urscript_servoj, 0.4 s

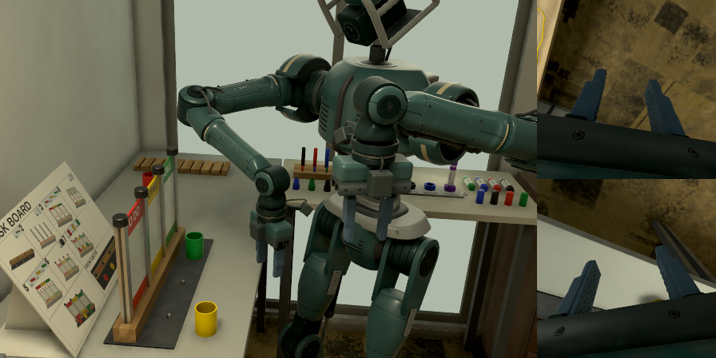R joints 88 14 -111 106 -99 70 -75, 357 -7 100, 0 0 -100, 20 98 0, 62. L joints 108 55 -90 84 -81 105 -92, 493 343 369, 0 0 -100, -84 54 0, 44. Torso joints 480. Base. Camera 1142 797 763, -64 -67 -37, -73 68 3
servoj([1.5324, 0.2476, -1.9456, 1.8482, -1.7197, 1.2147, -1.3030]) # right
rq_move(111) # right
servoj([1.8810, 0.9640, -1.5715, 1.4721, -1.4165, 1.8391, -1.6088]) # left
rq_move(153) # left
set_torso([0.480])
set_base([0.000, 0.000, 0.0000])

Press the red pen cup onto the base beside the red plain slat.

servoj([1.5440, 0.3243, -1.9617, 1.9198, -1.7403, 1.2061, -1.3058]) # right
servoj([1.8821, 0.9625, -1.5716, 1.4736, -1.4165, 1.8405, -1.6056]) # left
